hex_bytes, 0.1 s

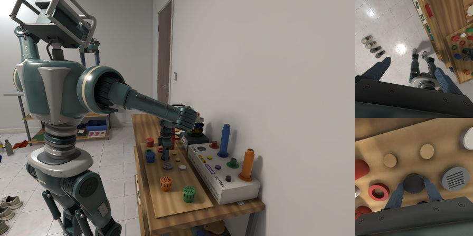R -43 557 933, 0 100 1, 28 1 -96, 50. L -524 80 1142, 0 100 0, 90 0 -44, 110. Base. Camera 583, 2 32 95, 100 -5 0

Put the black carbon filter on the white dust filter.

81F80776E800800800A56800800800800800800000800800800
